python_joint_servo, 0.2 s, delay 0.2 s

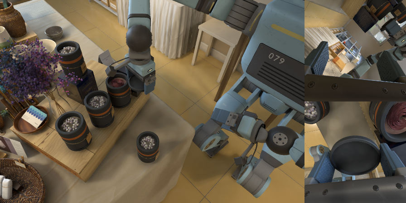R joints 116 59 -113 112 -78 85 50, 536 -342 1015, 1 0 -100, 0 -100 0, 86. L joints 92 32 -105 126 36 -13 -7, 422 -62 980, 10 -92 -37, 56 -25 79, 94. Torso joints 208. Camera 841 47 1515, -43 -46 -78, -75 67 2
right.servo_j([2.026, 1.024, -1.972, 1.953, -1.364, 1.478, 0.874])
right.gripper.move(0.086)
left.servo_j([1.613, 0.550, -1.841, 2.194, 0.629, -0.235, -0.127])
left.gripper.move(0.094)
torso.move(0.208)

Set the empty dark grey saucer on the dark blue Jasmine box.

right.servo_j([2.104, 1.263, -1.986, 2.043, -1.391, 1.589, 0.750])
right.gripper.move(0.070)
left.servo_j([1.611, 0.550, -1.841, 2.194, 0.628, -0.235, -0.127])
